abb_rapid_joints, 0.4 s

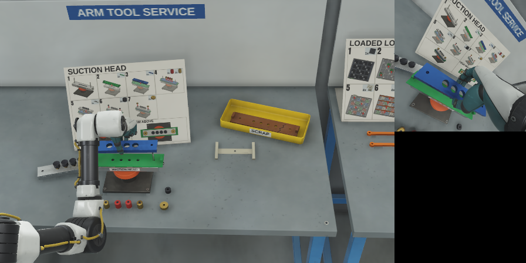R joints 33 19 96 18 -91 2, 569 -340 167, 1 -1 -100, 100 0 1, 38, tips 14 20 124, 24 73 125, 7 73 125, -11 43 56, -22 42 51. Torso joints 404. Base. Camera -596 -686 1379, 71 6 -70, 4 -100 -5
MoveAbsJ [32.7,18.9,96.4,18.0,-90.6,1.8], vmax, fine, tool0;
g_MoveTo 38.1;
Set_thumb [14.4,19.7,124.2];
Set_index [23.9,72.6,125.4];
Set_middle [6.5,72.9,125.1];
Set_ring [-10.5,43.0,56.0];
Set_little [-22.2,42.1,50.8];
Set_torso [403.9];
Set_base [0.0,0.0,0.0];

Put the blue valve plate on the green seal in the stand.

MoveAbsJ [32.2,18.8,95.9,18.0,-89.6,1.6], vmax, fine, tool0;
g_MoveTo 23.1;
Set_thumb [18.3,48.5,116.1];
Set_index [21.8,57.4,121.4];
Set_middle [6.2,58.6,120.9];
Set_ring [-10.3,42.9,55.9];
Set_little [-21.6,41.7,51.2];
Set_base [0.0,-0.1,0.0];
